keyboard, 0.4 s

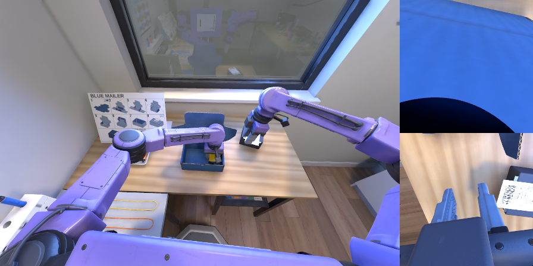R 215 472 368, -13 99 0, 4 0 100, 32. L 70 661 377, 0 100 0, 100 0 -6, 48. Base. Head 5 50. Camera 684, 0 77 64, 100 0 0

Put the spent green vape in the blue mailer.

L> a31 r72 s2
